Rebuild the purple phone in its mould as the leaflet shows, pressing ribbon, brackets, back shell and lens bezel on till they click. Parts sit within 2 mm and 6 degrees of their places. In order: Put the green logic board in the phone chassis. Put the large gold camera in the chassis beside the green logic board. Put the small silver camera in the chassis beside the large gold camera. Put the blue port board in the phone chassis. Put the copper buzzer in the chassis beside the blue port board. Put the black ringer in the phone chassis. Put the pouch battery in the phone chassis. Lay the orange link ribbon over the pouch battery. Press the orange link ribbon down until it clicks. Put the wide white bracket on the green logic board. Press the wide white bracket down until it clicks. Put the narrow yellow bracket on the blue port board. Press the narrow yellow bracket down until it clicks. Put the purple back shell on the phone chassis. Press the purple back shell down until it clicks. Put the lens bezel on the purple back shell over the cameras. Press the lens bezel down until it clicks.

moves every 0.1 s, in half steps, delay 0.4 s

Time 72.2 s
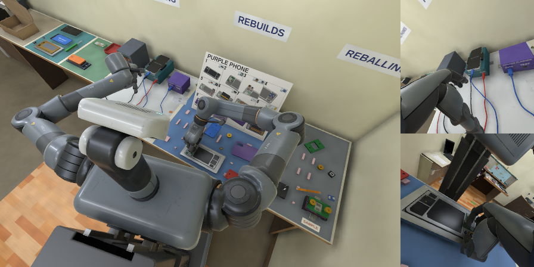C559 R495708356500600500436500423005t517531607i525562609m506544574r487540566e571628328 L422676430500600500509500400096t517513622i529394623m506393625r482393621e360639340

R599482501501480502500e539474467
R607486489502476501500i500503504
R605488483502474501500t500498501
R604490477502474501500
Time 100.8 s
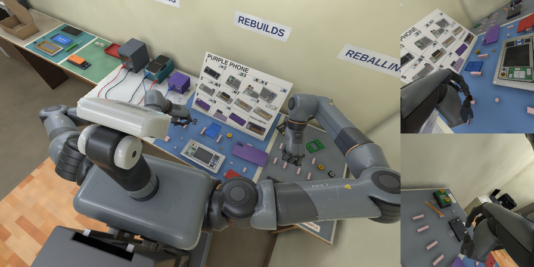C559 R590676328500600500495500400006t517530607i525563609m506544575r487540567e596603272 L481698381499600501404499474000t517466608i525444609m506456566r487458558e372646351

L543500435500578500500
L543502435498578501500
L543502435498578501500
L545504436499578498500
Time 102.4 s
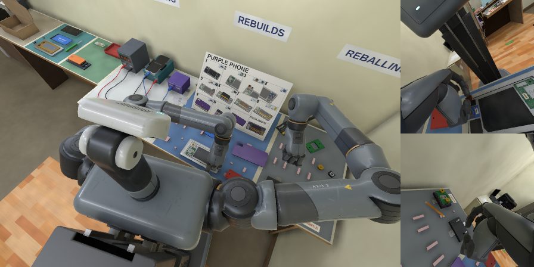C559 R591676328500600500495500400006t517530607i525563609m506544575r487540567e596603272 L516704330500600500527500596000t517466608i525444609m506456566r487458558e440650366

hold
L501508502500502500500t501496499i500505497
L501516502500504500500
L502518501500504500500
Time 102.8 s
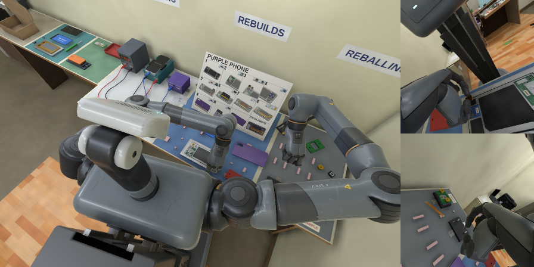C559 R590676328500600500495500400006t517530607i525563609m506544575r487540567e596603272 L516705329500600500529500596000t517466608i525444609m506456566r487458558e441651366

L502514501
L500510500500502500500
L500508500
hold
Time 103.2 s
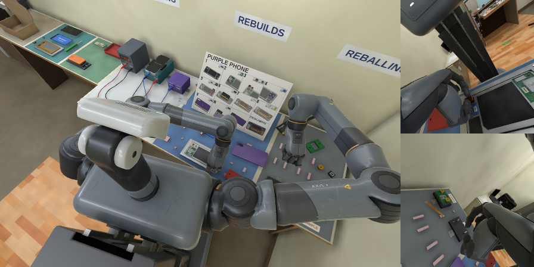C559 R590676328500600500495500400006t517530607i525563609m506544575r487540567e596603272 L517707330500600500530500595000t517466608i525444609m506456566r487458558e441651365

hold
hold
hold
R500500500
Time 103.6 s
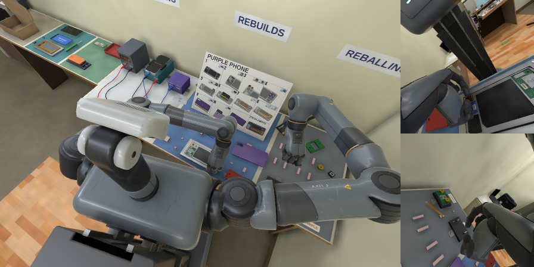C559 R590675328500600500495500400006t517530607i525563609m506544575r487540567e596603272 L517708330500600500532500595000t517466607i525444609m506456566r487458558e442652365

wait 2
L498502501
L498498501
hold
L498500499
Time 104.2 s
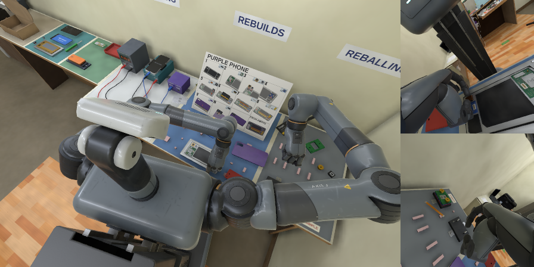C559 R590676328500600500495500400006t517530607i525563609m506544575r487540567e596603272 L517708330500600500532500595000t517466607i525444609m506456566r487458558e442652365

hold
hold
L500502500
L500504500
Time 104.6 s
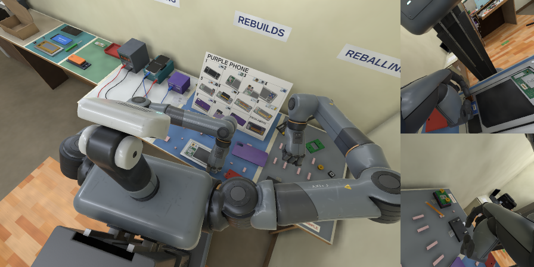C559 R590676328500600500495500400006t517530607i525563609m506544575r487540567e596603272 L517708330500600500532500595000t517466608i525444609m506456566r487458558e442652365

hold
hold
hold
hold
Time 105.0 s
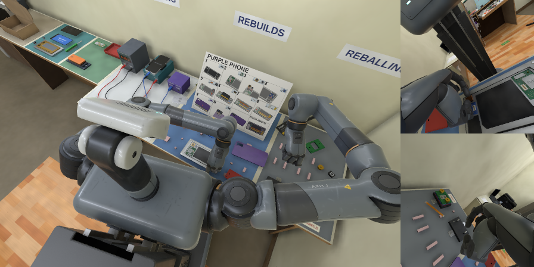C559 R590676328500600500495500400006t517530607i525563609m506544575r487540567e596603272 L517708330500600500532500595000t517466608i525444609m506456566r487458558e442652365

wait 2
L500502500t501498499i500502499
L500500500t501500500i500501500
L500498500t500501500i500499500
Lt500502500i500498500
Lt499503500i500497500
Lt500501500i501496500m500500504r500501503
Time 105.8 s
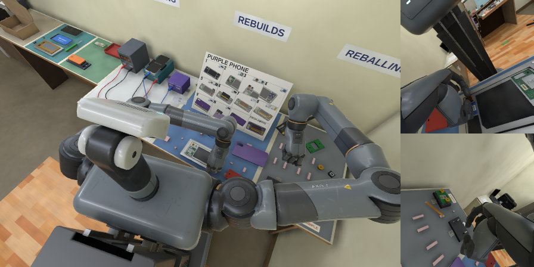C559 R590676328500600500495500400006t517530607i525563609m506544575r487540567e596603272 L517708330500600500532500595000t517466608i525444609m506456566r487458558e442652365

Lm500500506r500501505
Lm500500507r500501505
Lm500500505r500501505
Lm500500503r500501504
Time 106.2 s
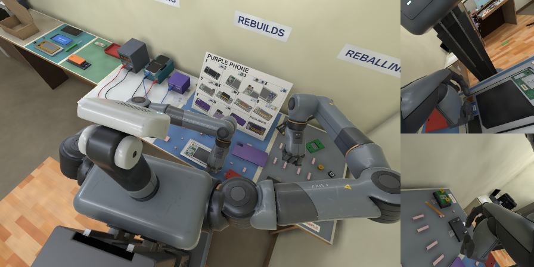C559 R590676328500600500495500400006t517530607i525563609m506544575r487540567e596603272 L517708330500600500532500595003t517469608i525442609m506456566r487458558e442652365

R502500499t500498500i500502500 Lm500500502
R512504499t500493501i501507500 L500490500
R524508498 L497478503
R542514495500498500500t500495500 L483462513500492500500
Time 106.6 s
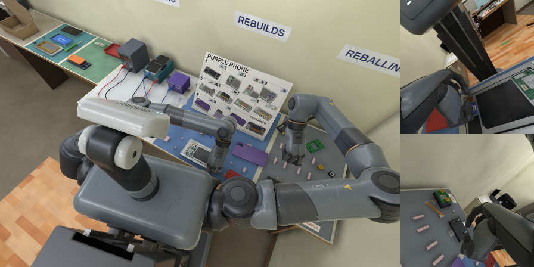C559 R590676328500600500495500400006t517530607i525563609m506544575r487540567e596603272 L517708330500600500532500595004t517468608i525440609m506456573r487460564e442652365

R558520493 L467452523500482500500
R573524493500494500500 L446450539500472500500
R583528493500492500500 L433454551500466500500e400478522
R589530491499490498500 L424458557500464500500e390474514
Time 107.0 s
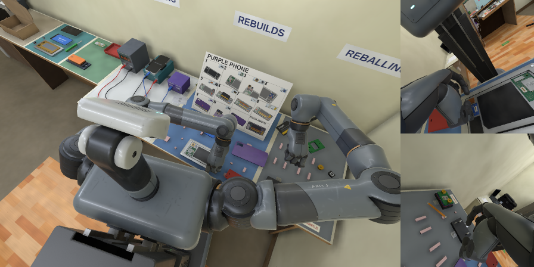C559 R594677328500600500495500400015t517525608i526569609m506544575r487540567e596604271 L516704330500600500531500595004t517468608i525440609m506456575r487460566e442651366

R591532491499490498500 L422460558499462502500
R590536489501488498500 L422464558499462502500
R589538491502488499500 L422468558499464502500
R587540492502488499500 L420468558501466502500
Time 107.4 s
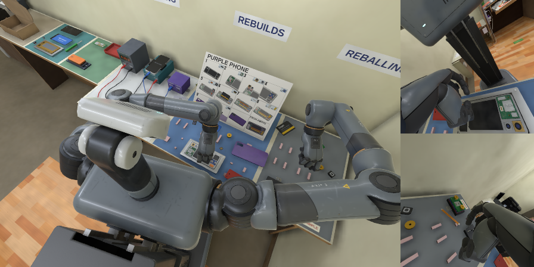C559 R611683326499600500499500400016t517524608i526569609m506544575r487540567e596605272 L504694340501600501509499600004t517468608i525440609m506456575r487460566e425647370

R585544492499488498500 L421470560500466500500
R582550491499488498500 L421474560500466500500
R577554492501488498500 L419476560499468502500e416456462
R557552496501490498500 L419476560499472502500
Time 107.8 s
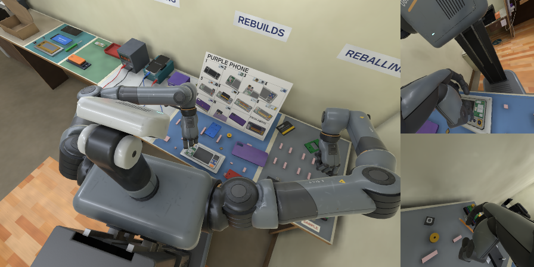C559 R630690324499600500507500400016t517524608i526570609m506544575r487540567e597608275 L487686352500600500481500598004t517468608i525440609m506456575r487460566e401642369

R536546497501492498500 L421478560500474500500
R518532499 L419482560500476500500
R506520500 L419484560501478502500
R501510502 L431490551499484502500
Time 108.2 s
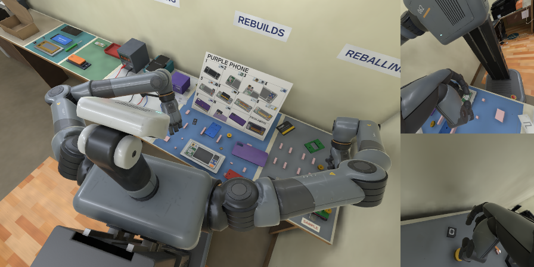C559 R647702322499600500516500401016t517524608i526570609m506544575r487540567e597615282 L469680366500600500458500591004t517468608i525440609m506456575r487460566e381634362

R500504500 L446494539499492502500
L464496528500496500500
L476498519
L487500507
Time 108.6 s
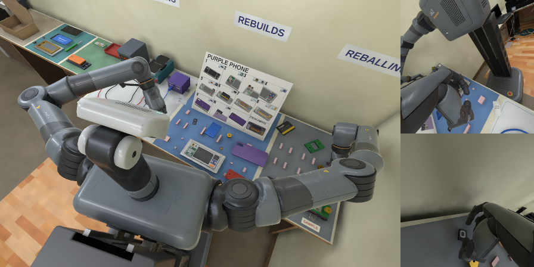C559 R651708322500600500518500402016t517524608i526570609m506544575r487540567e597620285 L451676379500600500442500582004t517468608i525440609m506456575r487460566e368627352

hold
L500500500
hold
R500502500
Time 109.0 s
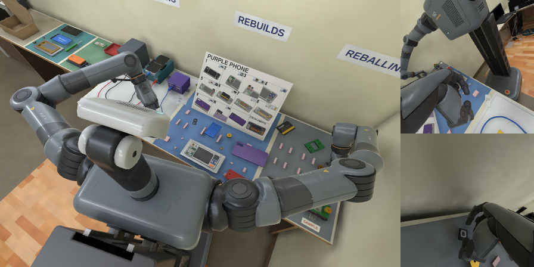C559 R651708322500600500518500402016t517524608i526570609m506544575r487540567e597620285 L444675384500600500440501580004t517468608i525440609m506456575r487460566e365625349

R499508498
R499516498e498504509
R500518500
R499514502
R499510498
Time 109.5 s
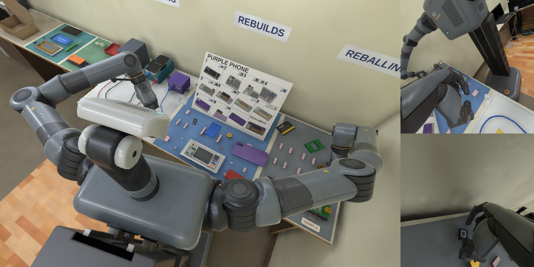C559 R651709322500600500518500402016t517524608i526570609m506544575r487540567e597620285 L444675384500600500440500580004t517468608i525440609m506456575r487460566e365625349

R499506498
hold
R500502500
hold
